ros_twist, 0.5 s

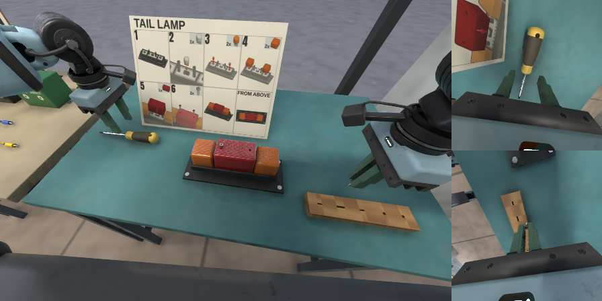R 380 -244 102, 1 0 -100, 100 -10 1, 8. L 544 326 67, 0 0 -100, -99 12 0, 46. Base. Head 4 52. Camera 214 5 384, 62 4 -79, 6 -100 0

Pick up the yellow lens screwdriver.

right_twist: {linear: {x: 0.067, y: 0.224, z: 0.053}, angular: {x: 0.00, y: 0.00, z: 0.00}}
right_gripper: {position: 0.005}
left_twist: {linear: {x: 0.000, y: 0.000, z: 0.000}, angular: {x: 0.00, y: 0.00, z: 0.00}}
left_gripper: {position: 0.046}
cmd_vel: {linear: {x: 0.000, y: 0.000}, angular: {z: 0.000}}
head: {pan: 0.00, tilt: 0.00}
